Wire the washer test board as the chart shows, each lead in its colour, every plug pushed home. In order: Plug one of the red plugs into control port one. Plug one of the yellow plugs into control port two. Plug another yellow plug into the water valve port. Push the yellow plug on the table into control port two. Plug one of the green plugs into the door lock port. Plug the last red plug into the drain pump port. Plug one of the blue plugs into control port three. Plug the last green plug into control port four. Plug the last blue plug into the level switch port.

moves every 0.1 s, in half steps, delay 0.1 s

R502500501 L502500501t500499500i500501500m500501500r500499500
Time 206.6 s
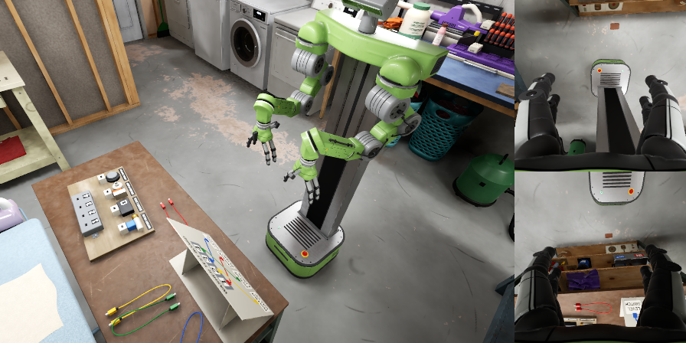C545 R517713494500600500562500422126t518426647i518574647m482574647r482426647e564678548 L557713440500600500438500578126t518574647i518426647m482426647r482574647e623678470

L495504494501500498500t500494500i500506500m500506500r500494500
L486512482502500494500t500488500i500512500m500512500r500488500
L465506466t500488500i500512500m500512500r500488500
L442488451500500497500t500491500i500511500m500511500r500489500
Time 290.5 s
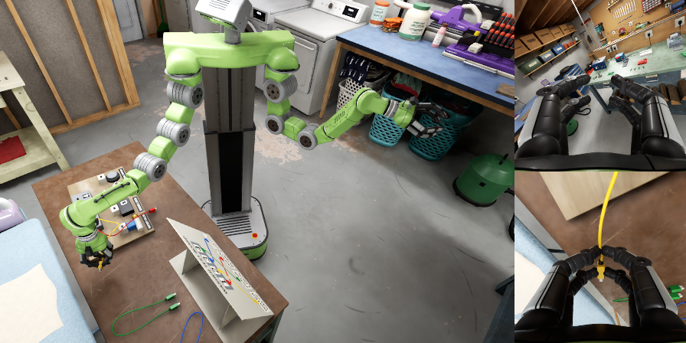C545 R371742374499600492598503520000t519496646i518509646m482511645r482490644e406695447 L663632447593510464464548420029t518523647i518477646m482477646r482523646e571689497

R503472536500538472500
R503474539501544466500
R504476538503550462500
R505480539503552459500e473492527
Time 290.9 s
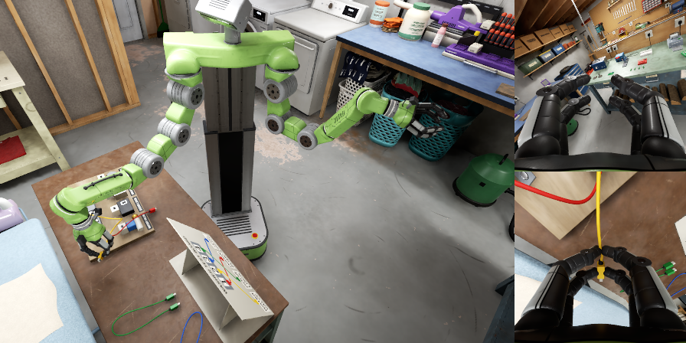C545 R372737381517598490598482490000t519496646i518509646m482511645r482490644e401692452 L663632447593510464464548420029t518523647i518477646m482477646r482523646e571689497

R504482538503552459500
R503486536506552459500
R505490535508552458500
R503492533508550458500 L501500502
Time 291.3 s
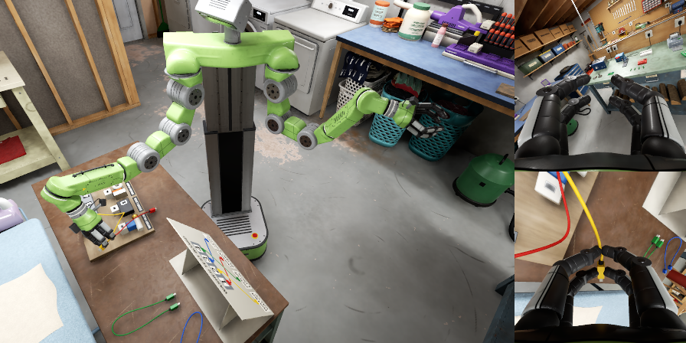C545 R373734388540590481577457454000t518496646i518509646m482511645r482490644e397691459 L663632447593510464464548420029t518523647i518477646m482477646r482523646e571689497

R503492533509548457500
R502492532509548457500
R502494532509546457500
R501496530510546454500
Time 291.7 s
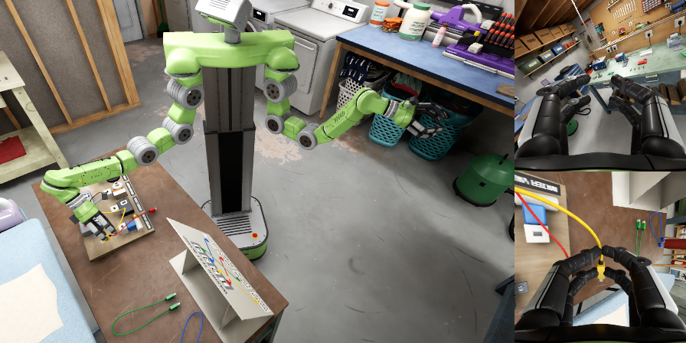C545 R374732394557576469538442428000t518496646i518509646m482511645r482490644e395691467 L663632446593510464464548420029t518523647i518477646m482477646r482523646e571689497

R499496531510544454500
R499496531510542454500
R499498531510542451500
R498502532510540451500e507520538
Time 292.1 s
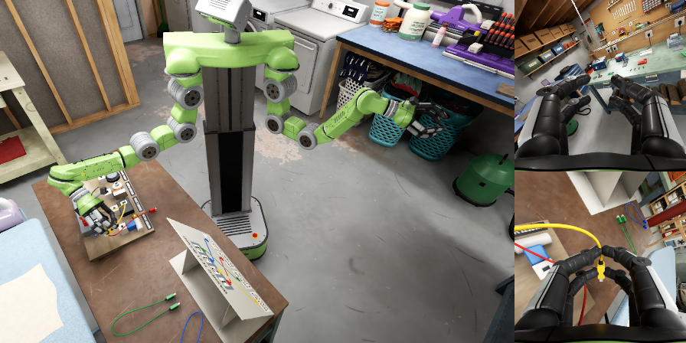C545 R374731400567558453492443418000t518497646i518508646m482511645r482490644e395693476 L663632447593510464464548420029t518523647i518477646m482477646r482523646e571689497

R497504535509540450500t501528481e511526540
R496504537509538450500
R496508537507536448500
R495514539506534447500
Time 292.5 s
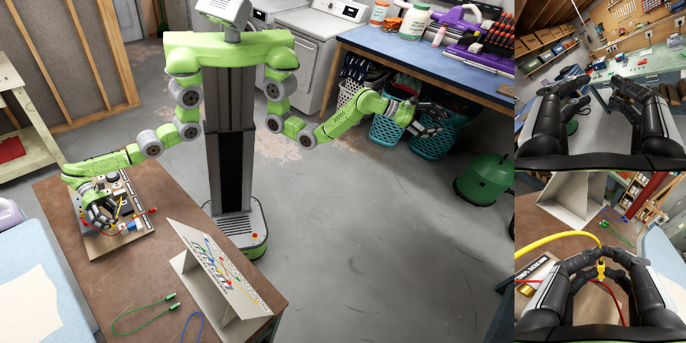C545 R373731407568536436449461424000t518499645i518508646m482511645r482490644e398698485 L663632447593510464464548420029t518523647i518477646m482477646r482523646e570689497

R497518541506532447500
R497526538504528451500
R495530532502522458500
R497534522499516470500
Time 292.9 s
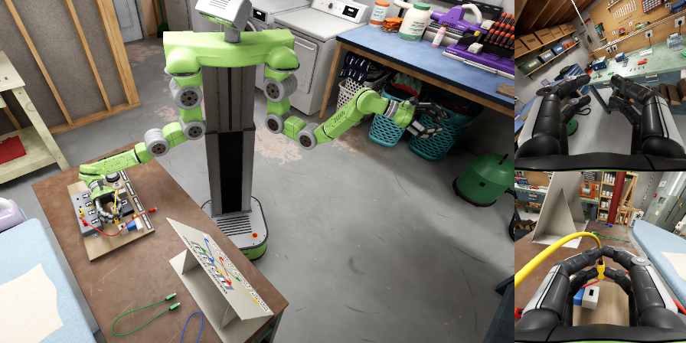C545 R372736415560512421421492439000t518499645i518508647m482511645r482490644e401702491 L663632447593510464464548420029t518523647i518477646m482477646r482523646e570689497

R499532511499508483500
R501520504
hold
R501500502
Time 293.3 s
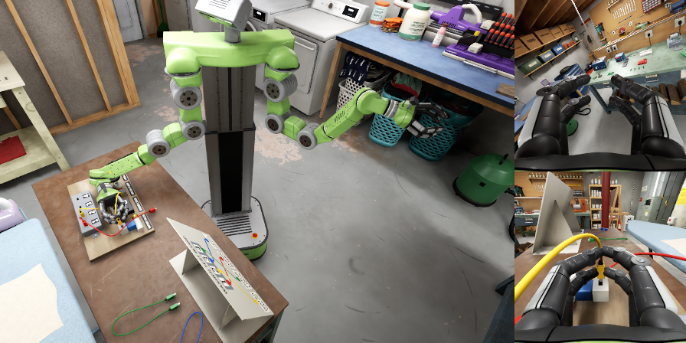C545 R372741416558507419419498442000t518499645i518508647m482511645r482490644e401704492 L663632446593510464464548420029t518523647i518477646m482477646r482523646e570689497

hold
R501498502500502500500
hold
hold
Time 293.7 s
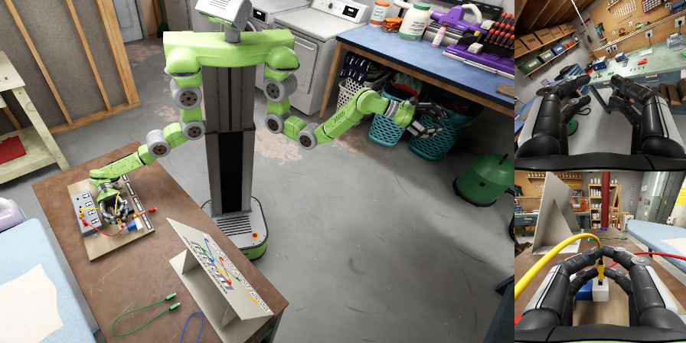C545 R372741416557507418418498443000t518499645i518508647m482511645r482490644e401704492 L663632447593510464464548420029t518523647i518477646m482477646r482523646e570689497

hold
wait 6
R500504503500502497500
R502506503
R502504503500502497500
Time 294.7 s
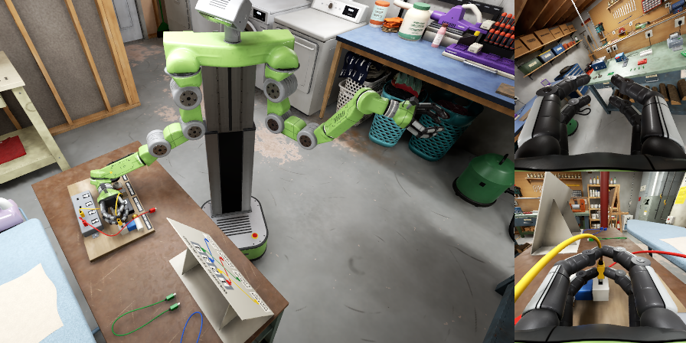C545 R372742416556507418418500443000t518499645i518508647m482511645r482490644e402705492 L663632446593510464464548420029t518523647i518477646m482477646r482523646e570689497

hold
hold
R498502501497500500500
R500506500
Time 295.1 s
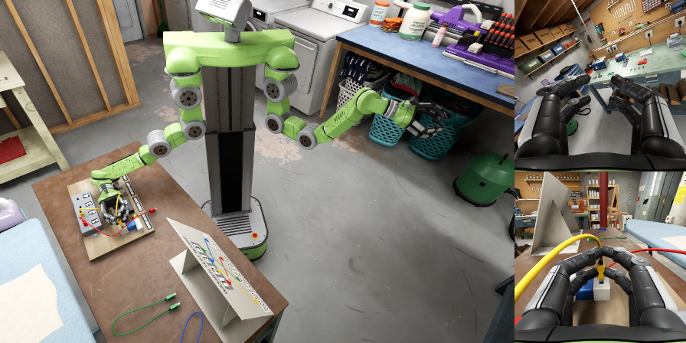C545 R372742416556506418417500444000t518499645i518508647m482511645r482490644e401705492 L663632447593510464464548420029t518523647i518477646m482477646r482523646e570689497

R500508500
R500508503
R500510503
R501514502
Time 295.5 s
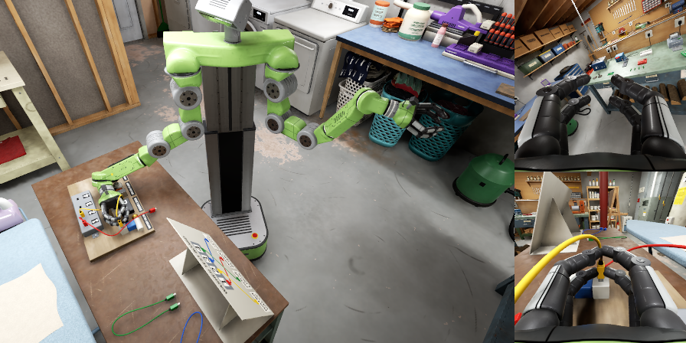C545 R372744416556505417417499444000t518499645i518508647m482511645r482490644e400706492 L663632447593510464464548420029t518523647i518477646m482477646r482523646e570689497

R501520502
R501524502e496512498
R501526502e499518498 Le500502500
R500524500
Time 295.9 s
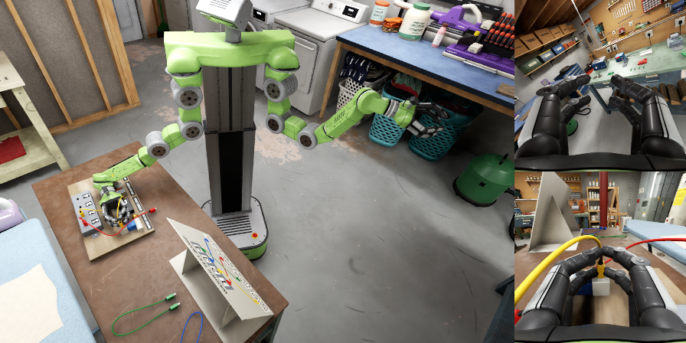C545 R372746416556505417417499444000t518499645i518508647m482511644r482490644e400707491 L664632447593510464464547420029t518523647i518477646m482477646r482523646e570689497

R501526502503498500500
R501524502
R501518502
R501512502
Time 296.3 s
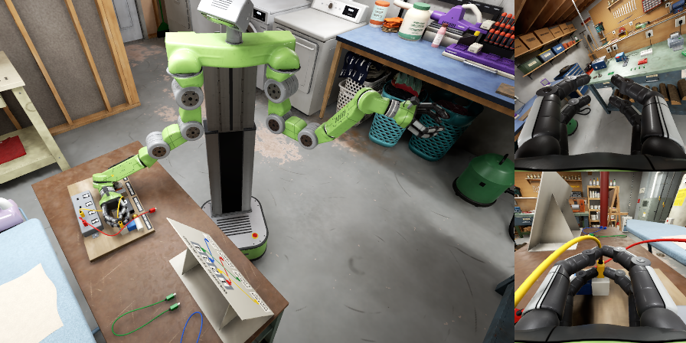C545 R372746416556505418418498443000t518499645i518508647m482511644r482490644e399707491 L664632447593510464464547420029t518523647i518477646m482477646r482523646e570689497

R501504502
R500500503
R500500503
hold
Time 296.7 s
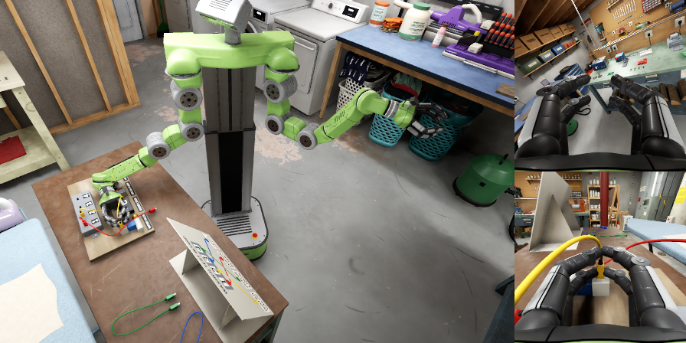C545 R372746416557506418418499443000t518499645i518508647m482511644r482490644e401707492 L663632446593510464464548420029t518523647i518477646m482477646r482523646e570689496

R500500503
hold
Rt500527481i500458468r500535476
Rt500516489i500470480m500474485r500525486
Rt500493499i500496495m500496497r500503498
Rt500479502i500516500m500514502r500485503
Rt501475502i500521500m500517502r500482502
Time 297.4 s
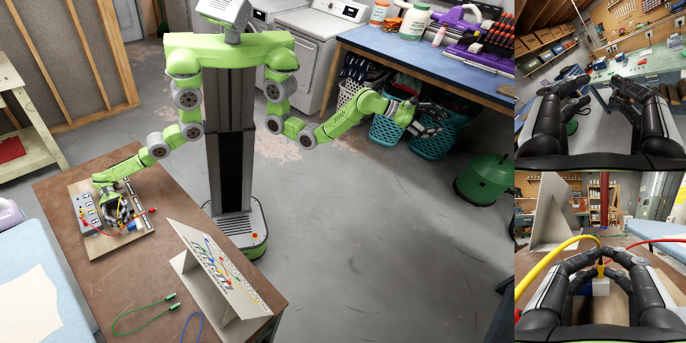C545 R372746416557506418418499443000t518496644i518508645m482512645r482489644e400707492 L663632447593510464464548420029t518523647i518477646m482477646r482523646e570689497

Rt501477501i500523501m500518502r500481502
Rt500490500i500511501m500509501r500491501
Rt500498500i500503500m500502500r500498500
R498496504t500497500i500503500m500503500r500497500
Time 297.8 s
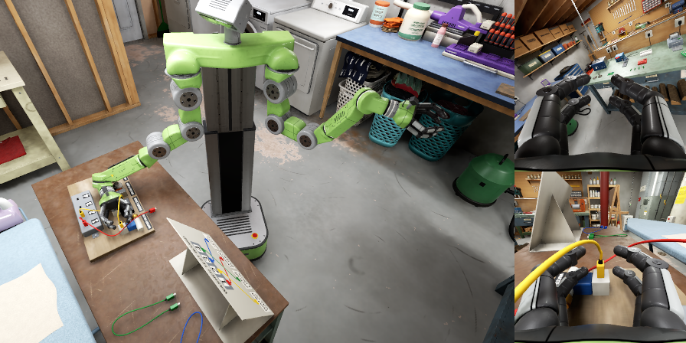C545 R372746416557506418418499443043t518471646i518529646m482529647r482471647e400707492 L663632446593510464464548420029t518523647i518477646m482477646r482523646e570689497

R486490521t500492500i500508500m500509500r500491500
R475484540t500486500i500514500m500514500r500486500
R470482546t500486500i500515500m500515500r500485500
R469482548t500489500
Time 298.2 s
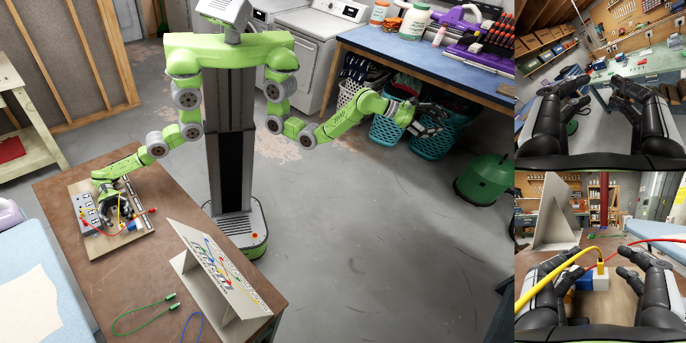C545 R368743423557506418418499443066t518459646i518540646m482540647r482460647e398705494 L663632446593510464464548420029t518523647i518477646m482477646r482523646e570689497

R469486548t500493500
R469490548t500495500i500502500
R467494549
R469496548
